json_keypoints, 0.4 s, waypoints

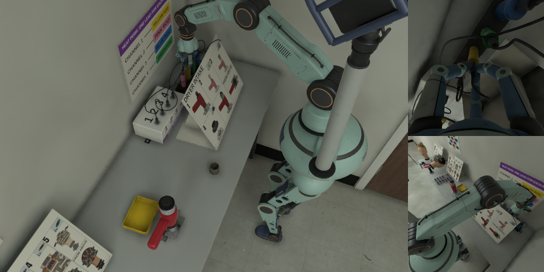R 610 -171 130, -2 1 -100, -99 -11 2, 5, tips 0 -17 145, 7 3 144, -6 3 144. Base. Camera 53 960 1276, 23 -54 -81, -92 -39 0
{"arm": {"points": [612.3, -172.2, 250.2, 622.1, -169.5, 130.0, 597.3, -172.4, 130.5], "thumb": [0.0, -17.2, 145.0], "index": [6.6, 2.9, 144.1], "middle": [-6.3, 3.0, 143.8]}, "base": [0.0, 0.0, 0.000]}

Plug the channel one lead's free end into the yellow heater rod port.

{"arm": {"points": [612.6, -170.6, 236.8, 625.3, -168.1, 116.4, 593.3, -171.8, 117.3], "thumb": [0.0, 8.6, 128.3], "index": [-9.3, -13.1, 130.2], "middle": [9.7, -14.1, 128.9]}, "base": [0.0, 0.4, 0.000]}
